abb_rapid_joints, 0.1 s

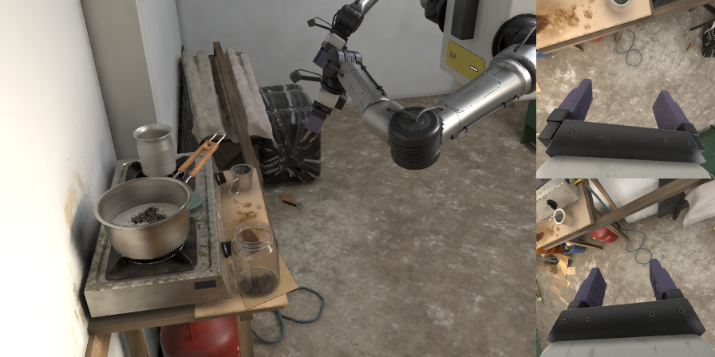R joints 29 104 -49 136 56 -37 -114, 385 -422 267, 61 11 -79, -9 -98 -20, 68. L joints 71 25 -75 113 61 -83 -124, 490 0 258, 30 -30 -91, -47 -87 14, 94. Torso joints 382. Base. Camera 781 1258 823, -10 -86 -51, -99 14 -5
T_ROB_R: MoveAbsJ [29.1,103.9,-49.1,136.3,55.5,-37.1,-114.1], vmax, fine, tool0;
T_ROB_R: g_MoveTo 68.2;
T_ROB_L: MoveAbsJ [70.6,25.3,-74.9,113.0,60.8,-82.7,-123.7], vmax, fine, tool0;
T_ROB_L: g_MoveTo 94.0;
Set_torso [381.5];
Set_base [0.0,0.0,0.0];

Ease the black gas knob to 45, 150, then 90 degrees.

T_ROB_R: MoveAbsJ [31.1,93.3,-51.5,135.5,40.8,-41.9,-96.9], vmax, fine, tool0;
T_ROB_R: g_MoveTo 56.0;
T_ROB_L: MoveAbsJ [68.0,23.7,-77.4,109.6,50.1,-76.9,-123.4], vmax, fine, tool0;
